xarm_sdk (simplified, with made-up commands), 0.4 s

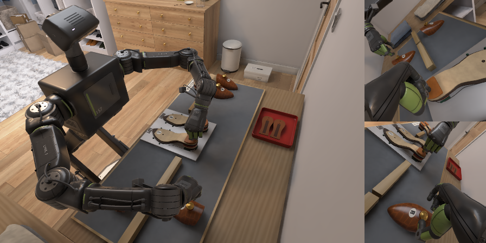R 576 -192 104, 0 -1 -100, -1 100 -1, 32, tips 16 15 108, 16 79 109, 7 44 74, -10 40 66, -21 39 59. L 474 81 89, 1 -1 -100, 1 100 -1, 0, tips 21 -44 81, 18 -45 123, 6 -43 74, -10 -40 67, -22 -39 60. Base. Camera 757 -474 775, -37 62 -69, 88 47 -5
right.set_servo_cartesian([576.3, -192.5, 103.8, -179.7, 0.2, -179.2])
right.set_gripper_position(281)
right.move_thumb(15.9, 14.6, 108.0)
right.move_index(15.8, 78.8, 109.1)
right.move_middle(6.5, 43.7, 73.8)
right.move_ring(-9.9, 40.4, 65.7)
right.move_little(-21.1, 39.0, 59.5)
left.set_servo_cartesian([473.7, 81.2, 88.6, -179.4, 0.6, 179.4])
left.set_gripper_position(0)
left.move_thumb(21.1, -43.8, 80.5)
left.move_index(17.7, -44.7, 123.4)
left.move_middle(5.8, -43.4, 74.4)
left.move_ring(-10.0, -40.1, 66.6)
left.move_little(-22.3, -38.9, 60.0)
base.move(0.0, 0.0, 0.0)

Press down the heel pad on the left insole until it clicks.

right.set_servo_cartesian([576.8, -192.6, 103.1, -179.7, 0.1, -179.2])
right.set_gripper_position(283)
right.move_thumb(15.8, 14.4, 108.0)
right.move_index(15.8, 79.0, 109.1)
right.move_middle(6.5, 43.7, 73.3)
right.move_ring(-9.9, 40.4, 65.3)
right.move_little(-21.6, 39.4, 59.3)
left.set_servo_cartesian([473.0, 83.2, 67.6, -179.9, 0.3, 179.4])
left.move_thumb(21.1, -44.2, 80.6)
left.move_index(17.0, -49.9, 125.3)
left.move_middle(5.9, -44.0, 75.1)
left.move_ring(-10.0, -40.2, 66.6)
left.move_little(-22.3, -38.2, 60.1)
